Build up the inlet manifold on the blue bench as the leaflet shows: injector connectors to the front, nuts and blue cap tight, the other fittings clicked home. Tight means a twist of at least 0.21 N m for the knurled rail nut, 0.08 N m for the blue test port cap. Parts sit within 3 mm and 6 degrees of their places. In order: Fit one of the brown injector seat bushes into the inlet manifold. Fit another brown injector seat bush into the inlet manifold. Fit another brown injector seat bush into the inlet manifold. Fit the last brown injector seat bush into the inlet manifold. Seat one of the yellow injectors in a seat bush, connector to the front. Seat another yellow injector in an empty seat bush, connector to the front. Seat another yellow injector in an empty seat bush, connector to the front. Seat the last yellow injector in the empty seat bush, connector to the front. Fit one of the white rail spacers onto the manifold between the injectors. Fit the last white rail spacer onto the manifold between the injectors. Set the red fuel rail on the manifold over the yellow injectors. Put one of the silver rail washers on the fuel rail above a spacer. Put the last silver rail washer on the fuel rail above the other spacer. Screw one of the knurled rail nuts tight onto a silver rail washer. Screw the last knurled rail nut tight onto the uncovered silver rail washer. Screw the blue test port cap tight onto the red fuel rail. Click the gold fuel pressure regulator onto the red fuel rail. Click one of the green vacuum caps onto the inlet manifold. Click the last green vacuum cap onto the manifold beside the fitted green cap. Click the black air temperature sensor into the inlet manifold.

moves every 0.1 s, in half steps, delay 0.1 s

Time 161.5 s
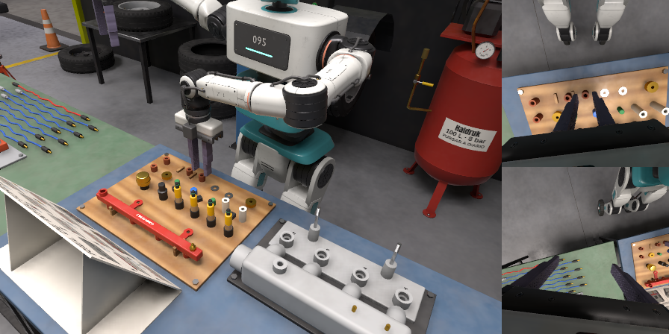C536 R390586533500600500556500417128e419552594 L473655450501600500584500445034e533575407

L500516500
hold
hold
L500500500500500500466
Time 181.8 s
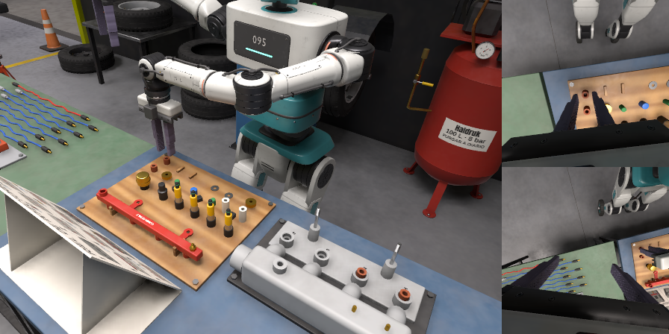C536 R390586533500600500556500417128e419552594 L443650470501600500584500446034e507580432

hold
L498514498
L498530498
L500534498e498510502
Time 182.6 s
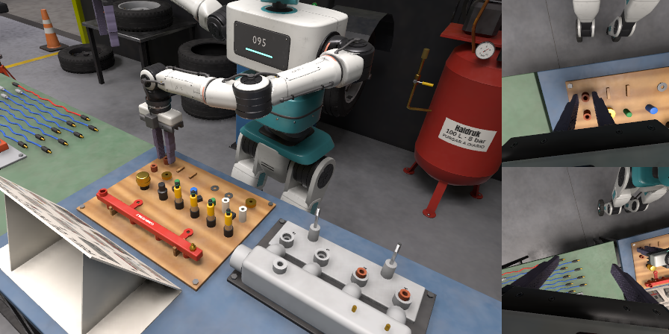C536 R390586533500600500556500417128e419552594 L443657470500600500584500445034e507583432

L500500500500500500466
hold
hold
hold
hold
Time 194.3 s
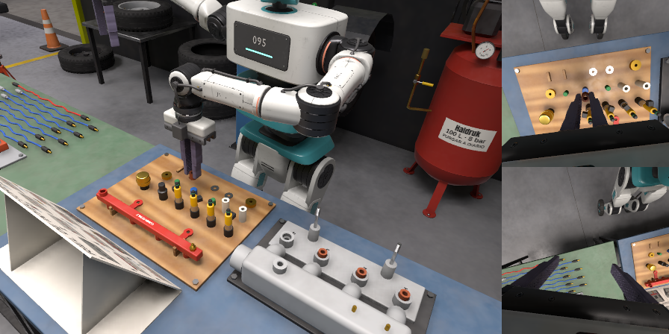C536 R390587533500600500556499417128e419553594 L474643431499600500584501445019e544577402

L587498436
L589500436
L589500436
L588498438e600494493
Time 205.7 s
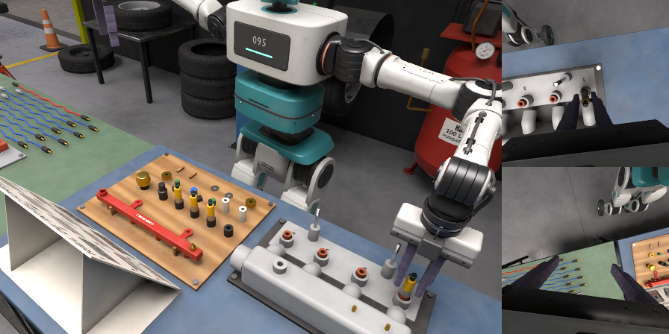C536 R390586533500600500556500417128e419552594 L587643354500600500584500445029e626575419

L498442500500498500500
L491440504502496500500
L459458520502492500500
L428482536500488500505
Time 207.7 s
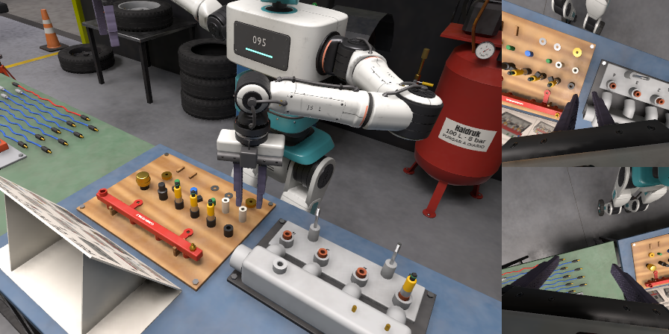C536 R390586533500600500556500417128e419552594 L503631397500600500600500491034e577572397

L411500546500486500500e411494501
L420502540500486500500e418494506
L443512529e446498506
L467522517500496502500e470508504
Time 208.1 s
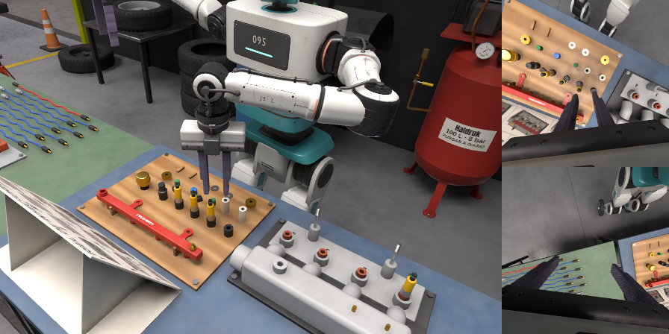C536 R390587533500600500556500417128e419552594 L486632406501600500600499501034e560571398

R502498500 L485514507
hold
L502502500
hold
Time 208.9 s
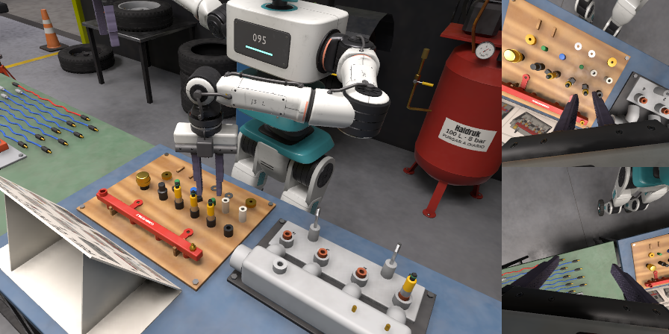C536 R391586533500600500556500417128e419552595 L484634406500600501600500502034e558572398

L500534500500498500500
L500540500
L502544500
L500544500
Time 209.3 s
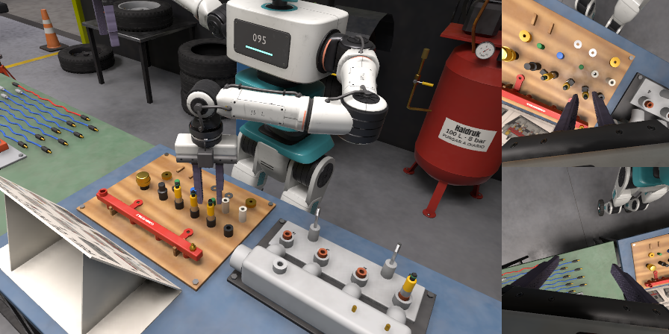C536 R391586533500600500556500417128e419552595 L484643406500600501600500502034e559576398

L500538500
L500530500
L500518500500498500500
L500508500
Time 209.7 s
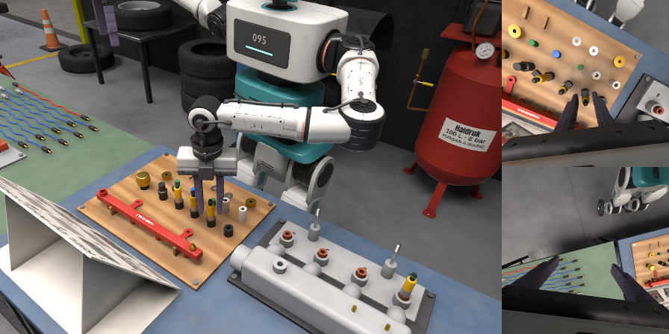C536 R391586533500600500556500417128e419552595 L484650406501600501600499503034e559580398

hold
hold
L500500500498500500466
hold
hold
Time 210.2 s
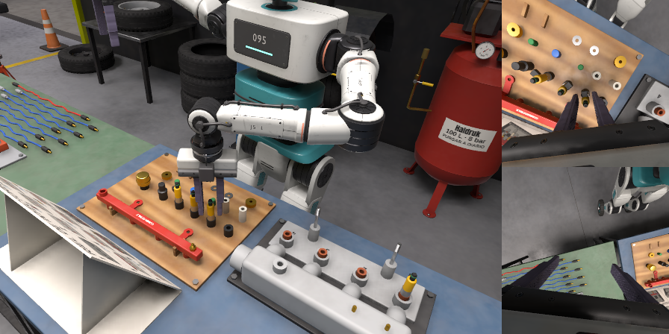C536 R391586533500600500556500417128e419552595 L484650406500600500600500503032e559580398

hold
hold
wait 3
L500478500
L502454498500502500500
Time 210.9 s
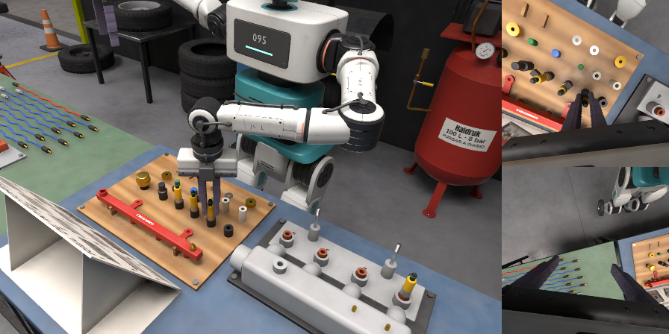C536 R391586533500600500556500417128e419552595 L484650406500600500600500503017e559579398

L511432494500508500500e509464496
L524426489502514500500
L552440476502516500500
L576464463500516500500
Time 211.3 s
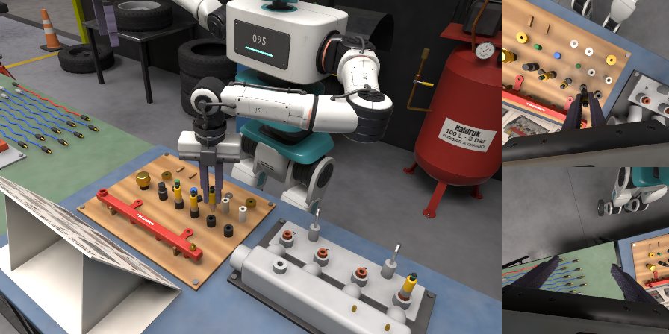C536 R390586533500600500556500417128e419552595 L490634403500600500600500494017e565572397

L589486456500518500500
L593494455502518498500
L594498457502518498500e587498510
L594500457500518498500e589496515
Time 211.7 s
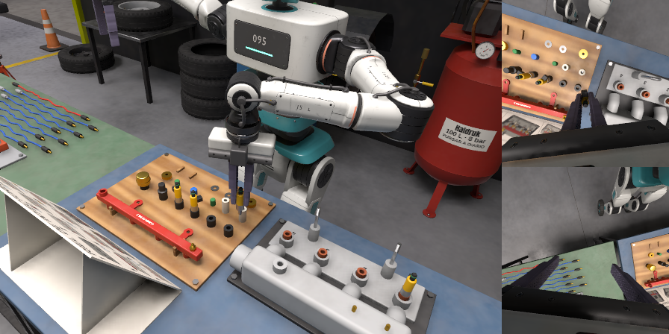C536 R391586533500600500556499417128e419552595 L508632395500600501598500483017e585572398

L594500457500518498500e583496521
L591500456500518498500
L591498456500518498500
L593498455500518498500
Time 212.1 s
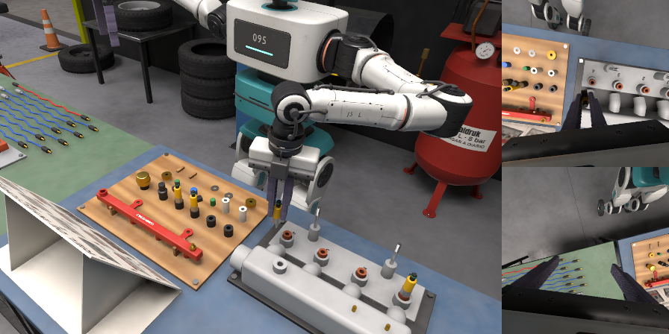C536 R391586533500600500556500417128e419552595 L528632386500600500595500469017e603572403

L593498455500518500500
L593498455500518500500
L593498455500518498500
L591498456500518498500
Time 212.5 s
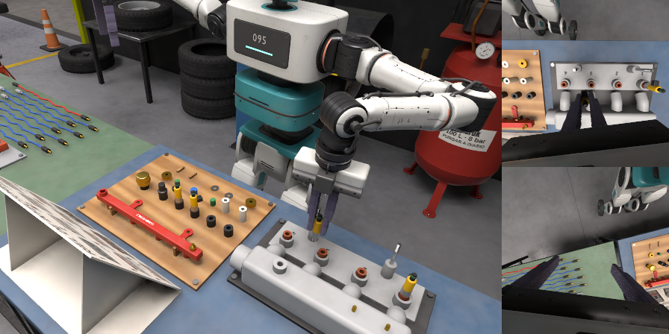C536 R391586533500600500556500417128e419552595 L549631376500600501590501456017e617573411

L588504459500516500500
L578512462498514500500
L550524476498510498500
L524532489
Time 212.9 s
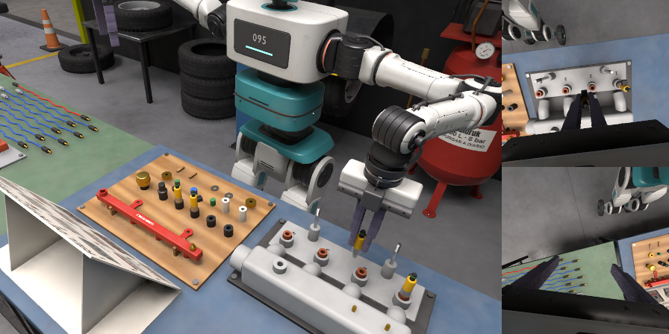C536 R391586533500600500556500417128e419552595 L567633367499600501584501446017e624573417

L507522497
hold
hold
L498508500
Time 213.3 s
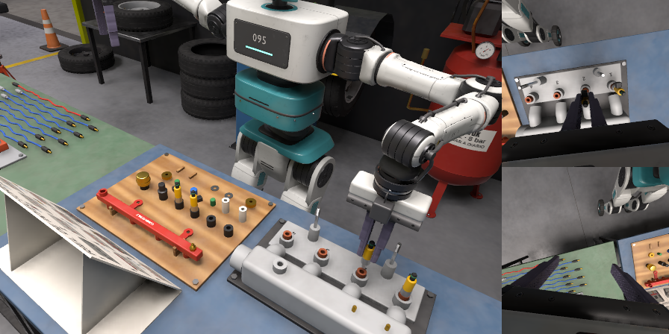C536 R391586533500600500556500417128e419552595 L569637367500600500584500445017e624573417

L498518500
L500520500
L500516500
L500516500
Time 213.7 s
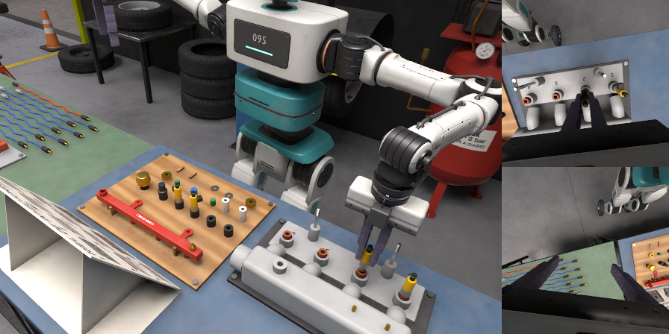C536 R391586533500600500556500417128e419552595 L569641367500600500584500445017e624574417

L500516500
L500516500
L500516500
hold
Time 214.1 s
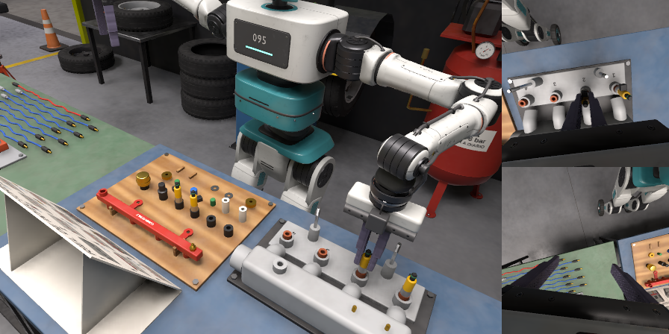C536 R391586533500600500556500417128e419552595 L569644367500600500584500445017e624574417

hold
hold
L500502500500500500512
hold
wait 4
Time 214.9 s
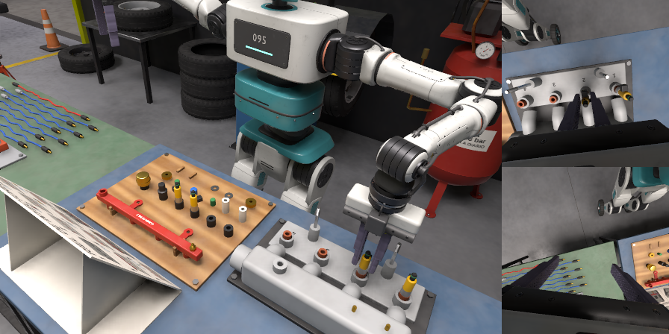C536 R391586533500600500556500417128e419552595 L569645367500600500584500445029e624574417

hold
hold
L500476500
L498452500
L496438503
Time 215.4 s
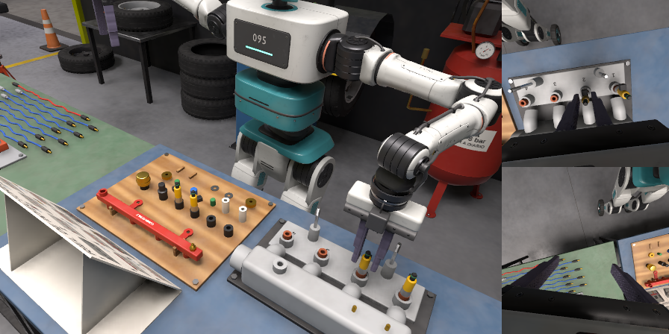C536 R391586533500600500556500417128e419552595 L569640367500600500584500445029e624574417

L487438507502502500505
L455458521502506500500
L422482538500510500500
Re500500500 L407494546500512500500e461494469
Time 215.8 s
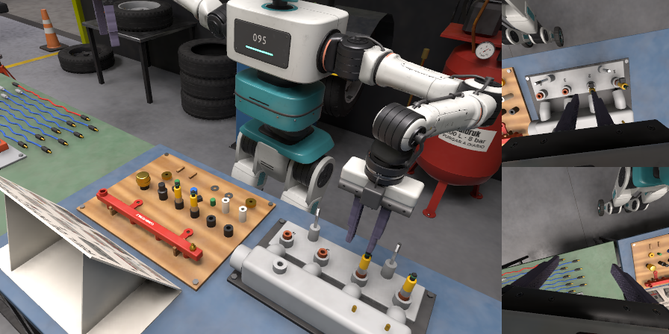C536 R391586533500600500556500417128e419552595 L559630371500600500581500442034e620573414

L405498547500512500500
L405498547500512500500
L406498549502512500500
L405498547502512502500
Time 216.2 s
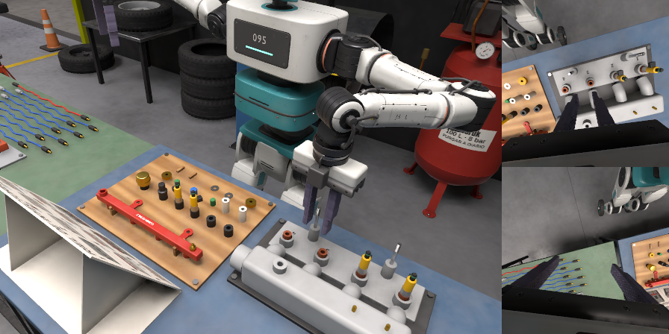C536 R391586533500600500556500417128e419552595 L538630382501600500575499434034e608572406

L405498547500512502500e427494469
L403498547500512502500e425494472
L403496547500512502500e418492475
L405496547500512502500
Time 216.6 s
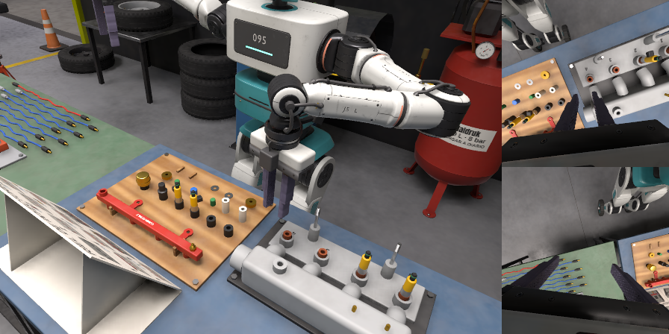C536 R391586533500600500556500417128e419552595 L517629392501600500569500428034e591571399

L405496547500512500500
L406498549500512500500
L403498547500512502500
L405498547500512502500
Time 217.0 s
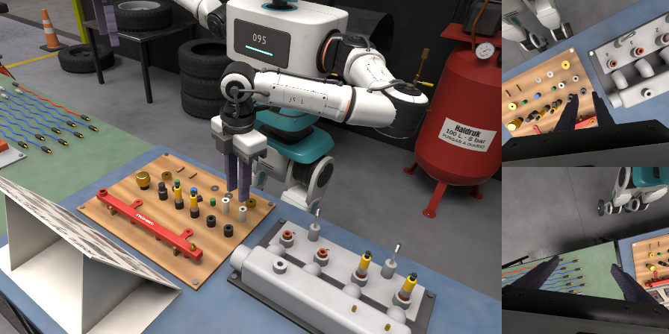C536 R391586533500600500556500417128e419552595 L493628404501600500561500421034e570571397

L405498547500512502500e404494510
L409502544500512502500e410492517
L418510540500510502500e420500519
L446522527e452512513
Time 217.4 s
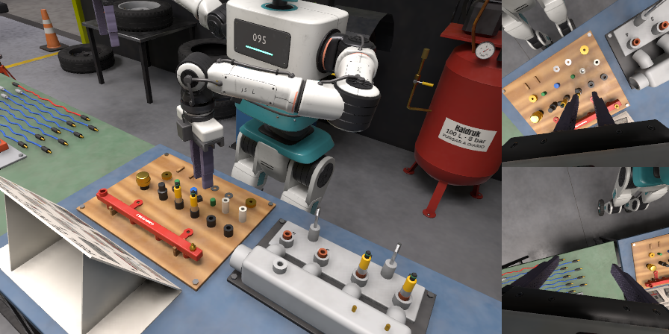C536 R390587533500600500556500417128e419552595 L476629412501600501555500417034e549570400

L474530513498502502500e479510506
L494528503
hold
hold
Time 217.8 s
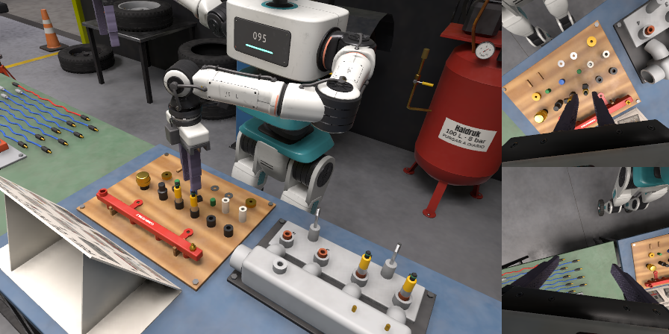C536 R391586533500600500556500417128e419552595 L473634414500600500554500416034e546572401

hold
L500512500
L500528500500502500500
L500540500
L500544500
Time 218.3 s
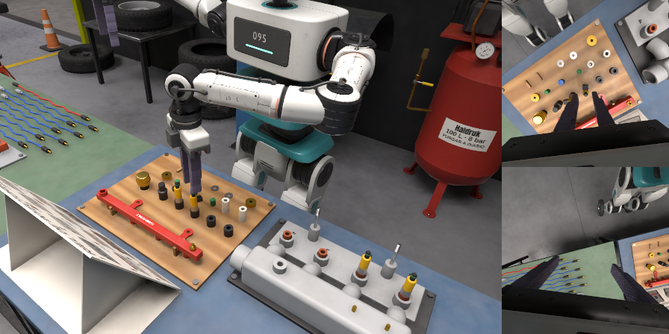C536 R391586533500600500556500417128e419552595 L473639414500600500554500416034e546574401

L502544500500502500500
L500542498
L500534498
L500526500
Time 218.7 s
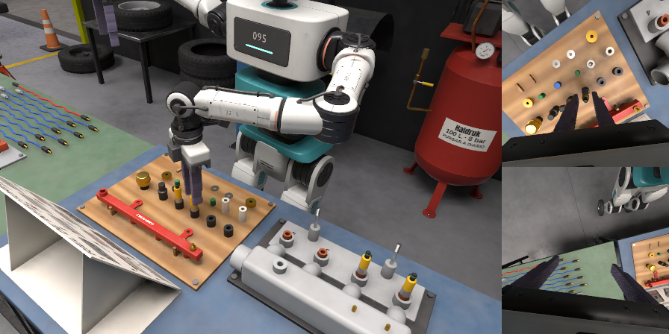C536 R391586533500600500556500417128e419552595 L473648414500600500553500415034e547579401

hold
hold
L500500500
L500500500500500500466
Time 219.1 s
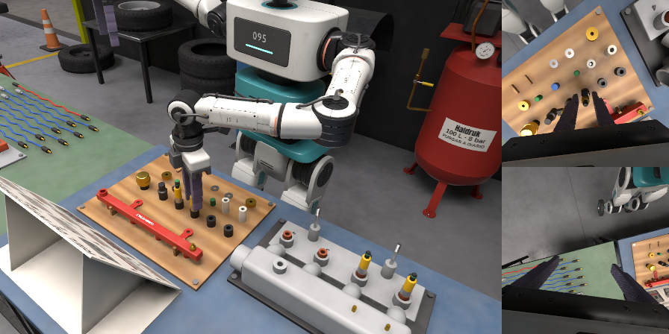C536 R391586533500600500556500417128e419552595 L473650414500600500553500415034e547580401

hold
L500500500
hold
hold
hold
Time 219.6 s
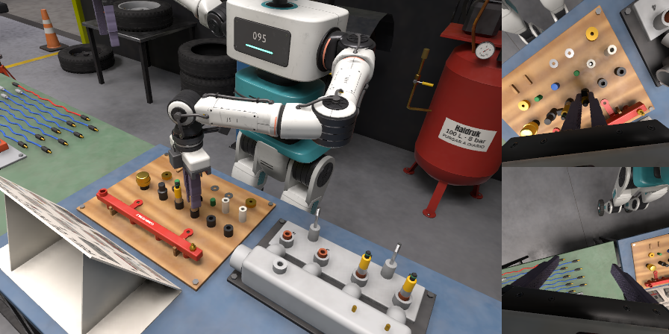C536 R391586533500600500556500417128e419552595 L473650414500600500553500415017e547580401

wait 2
L500480500
L504458497
L526454487500496500500
L552462476500490500500
